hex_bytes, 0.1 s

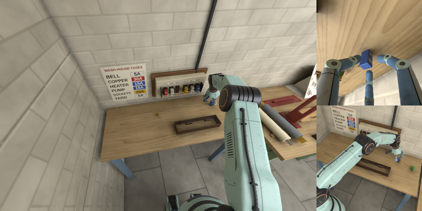R 430 662 643, 27 95 18, -21 -12 97, 41, tips 0 -28 146, 24 14 147, -25 14 147. Base. Head -3 48. Camera 1535, 0 75 67, 100 0 0

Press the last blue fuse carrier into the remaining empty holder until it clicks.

800803816800800800DD580081E8017E97F58018127F2802800800800800800
